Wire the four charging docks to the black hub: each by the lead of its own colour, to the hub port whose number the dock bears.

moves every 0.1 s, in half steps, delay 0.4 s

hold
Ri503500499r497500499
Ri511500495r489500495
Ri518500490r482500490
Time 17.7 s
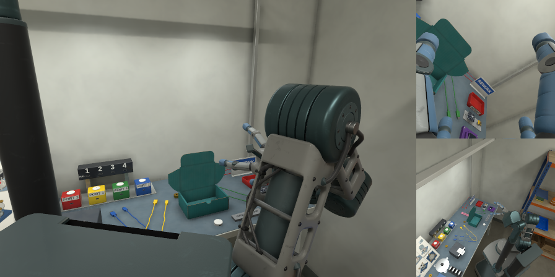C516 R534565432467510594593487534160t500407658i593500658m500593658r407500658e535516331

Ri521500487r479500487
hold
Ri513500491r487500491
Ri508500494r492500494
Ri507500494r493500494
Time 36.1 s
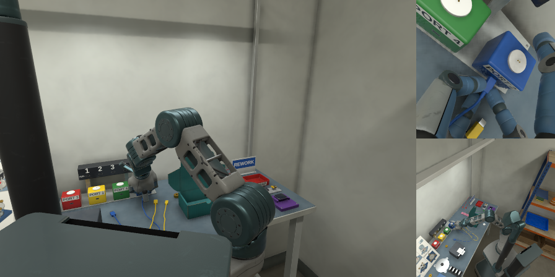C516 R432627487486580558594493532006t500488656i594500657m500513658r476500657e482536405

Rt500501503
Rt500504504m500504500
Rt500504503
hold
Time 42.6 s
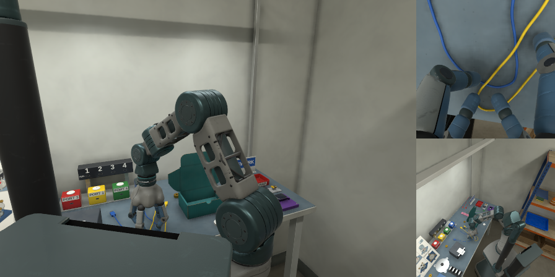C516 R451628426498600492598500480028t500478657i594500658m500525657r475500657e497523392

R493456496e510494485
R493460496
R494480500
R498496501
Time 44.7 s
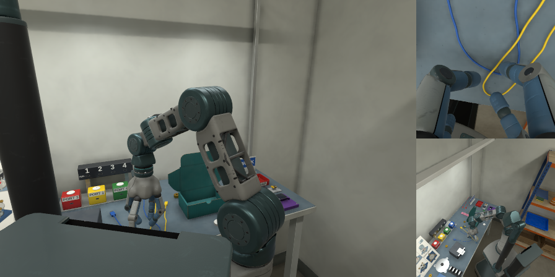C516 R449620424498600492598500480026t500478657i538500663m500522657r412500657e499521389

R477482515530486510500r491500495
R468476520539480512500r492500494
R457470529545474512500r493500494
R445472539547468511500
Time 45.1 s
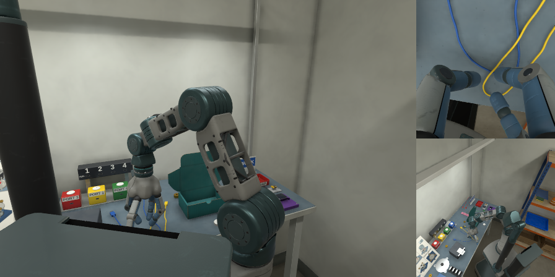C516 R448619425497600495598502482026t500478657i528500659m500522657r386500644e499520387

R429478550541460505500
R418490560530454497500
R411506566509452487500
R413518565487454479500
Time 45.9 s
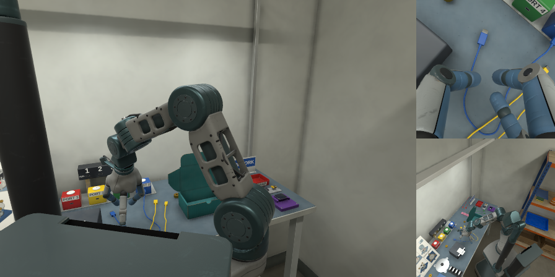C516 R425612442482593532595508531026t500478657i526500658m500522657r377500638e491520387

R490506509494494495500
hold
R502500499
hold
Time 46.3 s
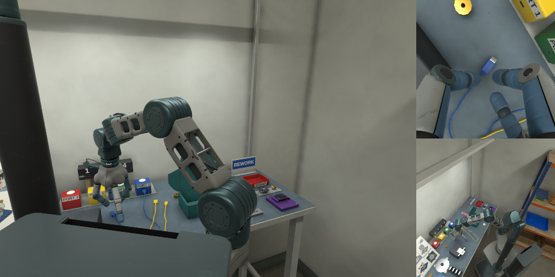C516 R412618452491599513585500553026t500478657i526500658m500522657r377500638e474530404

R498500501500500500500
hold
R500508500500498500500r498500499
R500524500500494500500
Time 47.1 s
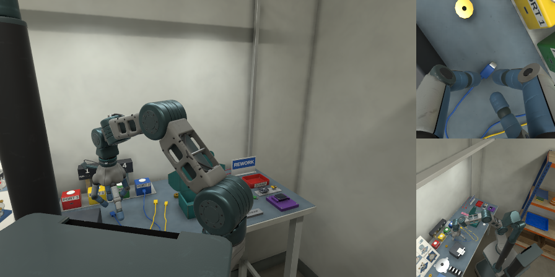C516 R411620453493599510582500557026t500478657i526500658m500522657r375500637e471532407

R500520500r499500499
R502514499
R500510500
R497506503
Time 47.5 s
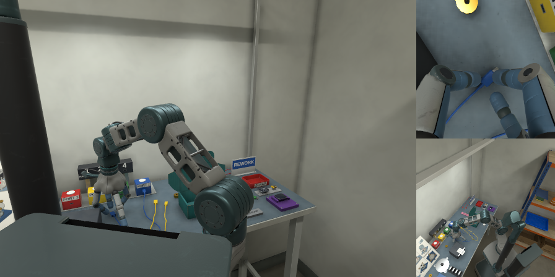C516 R411629453493599510579500561026t500478657i526500658m500522657r373500635e469535409

R497504505
R499504502
hold
hold
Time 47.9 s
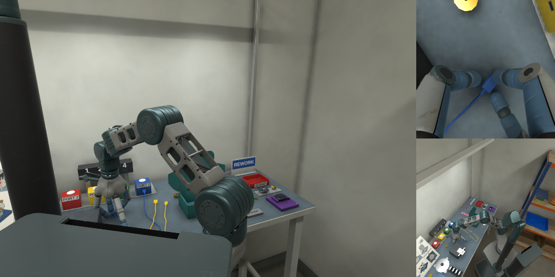C516 R411631454492599510579500561026t500478657i527500658m500522657r373500635e469535409

Rt500503500m500498500
hold
Rm500498500
Rt500503500m500498500
Rt500503500m500498500
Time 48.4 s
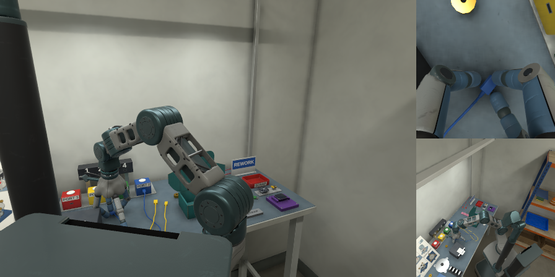C516 R410631454492599510579500561026t500478657i525500657m500522657r373500635e468536410

Rm500498500
Rt500503500m500498500
Rt500503500m500498500
Rm500498500
Rt500503500m500498500
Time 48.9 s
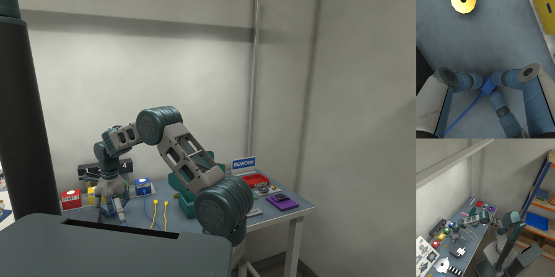C516 R410631454492599510579500561017t500483657i525500657m500519657r373500635e468536410

Rt500503500m500498500
hold
R502502499t500504500
R502488499t500504499m500498500
R502472499t500505498
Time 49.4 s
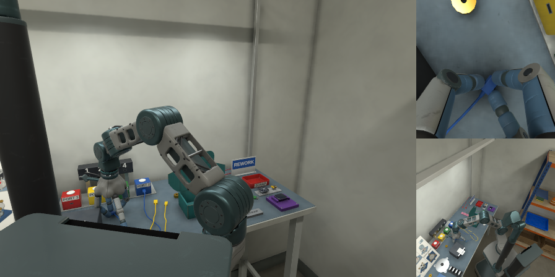C516 R410631454492599510579500561014t500485658i525500657m500518658r373500635e468536410

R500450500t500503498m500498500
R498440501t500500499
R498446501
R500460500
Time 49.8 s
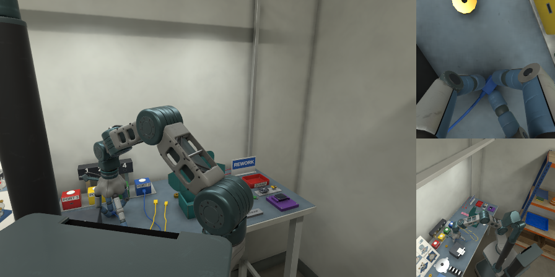C516 R410629454493599510579500561013t500487659i526500658m500519659r373500635e469534409

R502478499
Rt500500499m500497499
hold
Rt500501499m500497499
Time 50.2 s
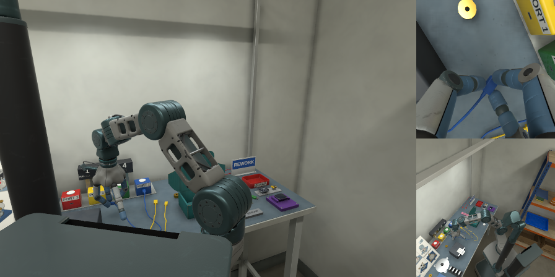C516 R410619454493599510579500561014t500486658i526500658m500519659r373500635e471531408

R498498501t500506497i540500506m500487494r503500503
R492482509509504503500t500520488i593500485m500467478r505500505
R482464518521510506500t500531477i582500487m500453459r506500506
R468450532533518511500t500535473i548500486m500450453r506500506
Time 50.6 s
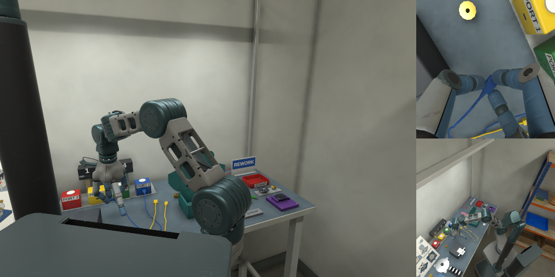C516 R410616454493599510579500561014t500485657i526500658m500518659r373500635e471530407

R451450548540522515500t500534474i508500496r507500506
R441466561545524518500t500533475i494500503r507500506
R438486566545524520500r507500505
R449500559536518516500i494500503r507500505
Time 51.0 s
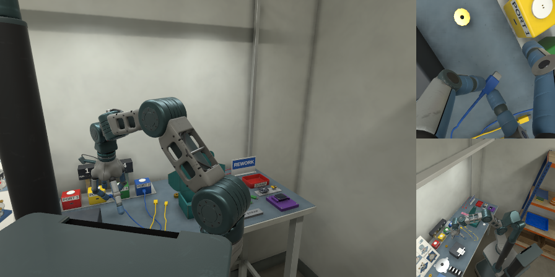C516 R408612456491598517581498558009t500487656i596500657m500515658r377500639e471529405

R460506549524510510500i495500503r507500505
R473512541512504505500m500451453r507500505
R482516537r507500505
R492512521
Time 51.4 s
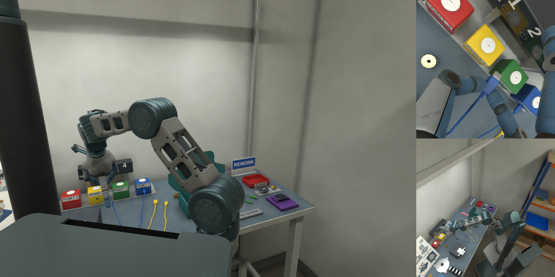C516 R397605469484587547590493542008t500488656i603500653m500515658r384500645e465530402

Ri499500500r502500501
Rr498500498
hold
R501500502t500532478i509500495r497500498
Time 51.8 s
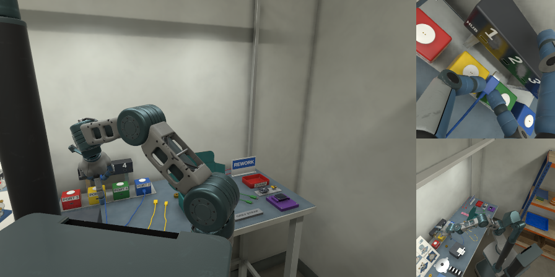C516 R390607479483581556593493537008t500488656i598500656m500515658r392500651e458535405

Ri517500490
hold
hold
hold
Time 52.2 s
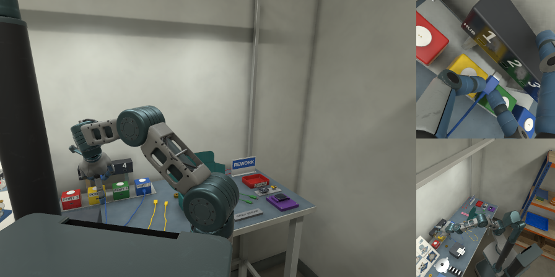C516 R390608479483581556592493538008t500488656i597500656m500515658r392500651e457535406

hold
hold
hold
hold
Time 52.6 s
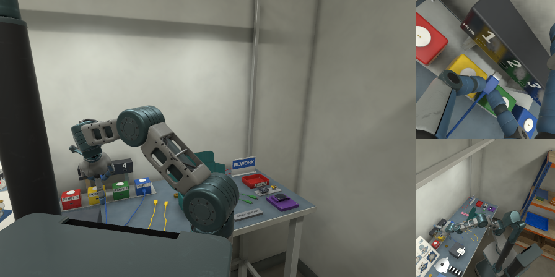C516 R390608480483581556592493538008t500488656i612500647m500515658r391500651e457535406

hold
R497504511497500505500
R494508523497500509500
R494506523
R494500514499500504500
R495500506
R497500505
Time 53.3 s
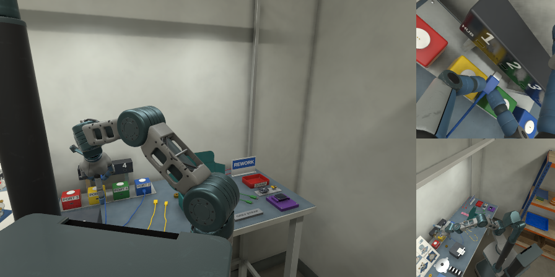C516 R389609482480581555593497537008t500488656i614500646m500515658r391500651e458536407

R497496505
R499492504
R499488504
R499488504
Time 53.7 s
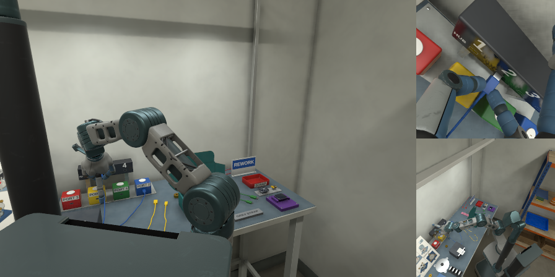C516 R388609484479581555593499537008t500488656i614500646m500515658r391500651e458537409

hold
hold
hold
R498496507
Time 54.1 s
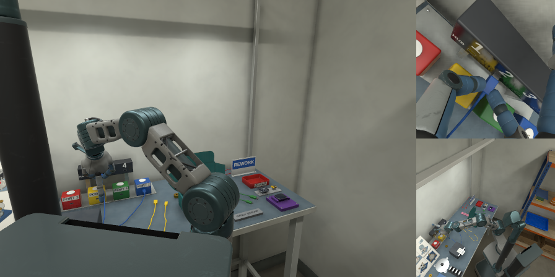C516 R388607484479581555593499537008t500488656i614500646m500515658r391500651e457536409

R497498509
R497500509
R495498512
R494498514
R494498516
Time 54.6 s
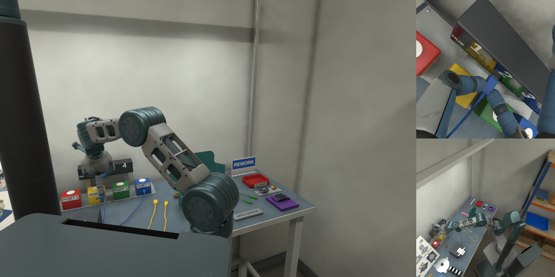C516 R388607485479581555593499537008t500488656i614500646m500515658r391500651e457537409

hold
hold
hold
R500498506
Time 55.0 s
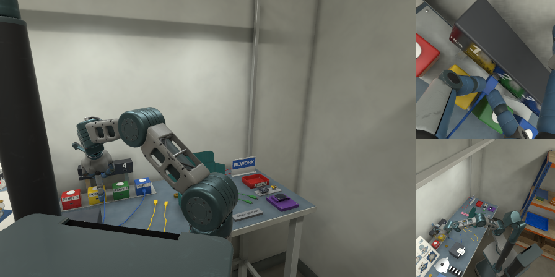C516 R388608485480581554593498537008t500488656i614500646m500515658r391500651e456537410

R500498500
R501498498
R503498495
R503498495
hold
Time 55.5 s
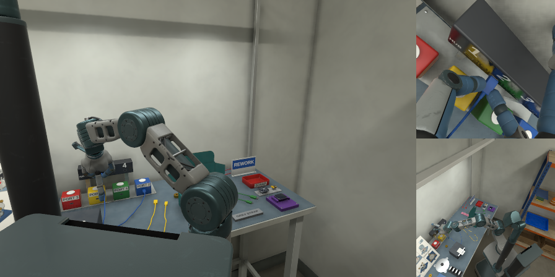C516 R388607486479581555593498537008t500488656i614500646m500515658r391500651e456537410

hold
Rt500496499i509500493m500489492r488500491
Rt500486501m500511500
Rt500485501m500512500
Rt500488501i505500496m500514501r494500495
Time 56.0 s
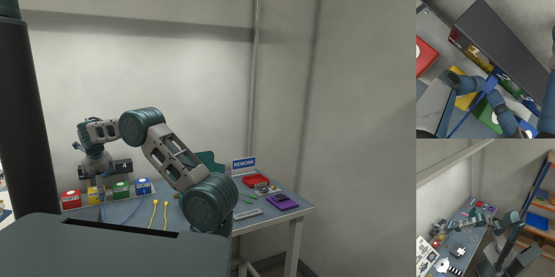C516 R388607485479581555593499537009t500487657i614500646m500515658r391500651e457537409

Rt500498500m500506501r495500495
Rt500503500m500499500r496500496
R502500499t500505500
Rm500497500
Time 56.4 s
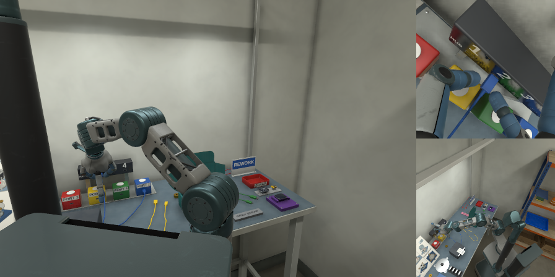C516 R388607485479581555593499537033t500473658i623500639m500524657r380500642e457536409

hold
hold
hold
hold
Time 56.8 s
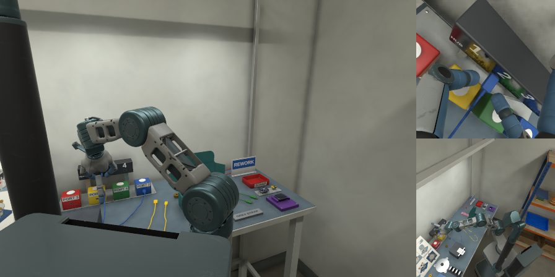C516 R388607485479581555593499537029t500476658i624500638m500524657r377500638e457536409

R503492495
R504480486
R510468476
R514464469
R515470466
R511480467e518488482
R510492476e512498484
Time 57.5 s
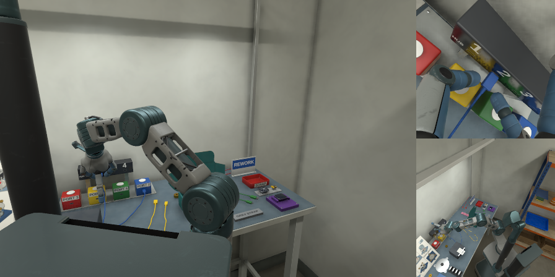C516 R388605483479581555593499538028t500477658i624500638m500523657r376500638e458535408

hold
hold
hold
hold
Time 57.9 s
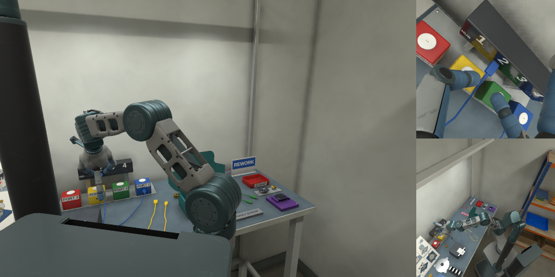C516 R391599476479581555593499538028t500477658i624500638m500523657r376500638e463531403

R492506517
R485514536
R485524540
R487528533
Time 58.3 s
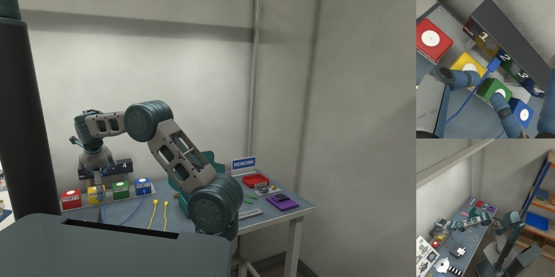C516 R392599475479581555593499537028t500477658i624500638m500523657r376500638e463531402

R491528526
R494528521500500500500
R495516512
hold
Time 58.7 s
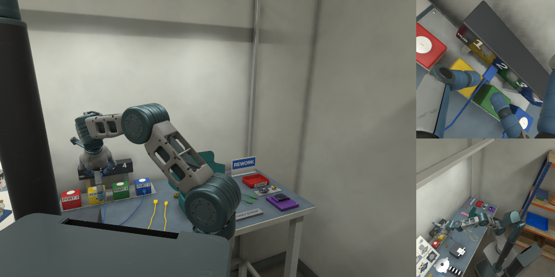C516 R389602481479581555593499537028t500477658i624500638m500523657r376500638e460534406

hold
hold
Rt500505500m500495500
hold
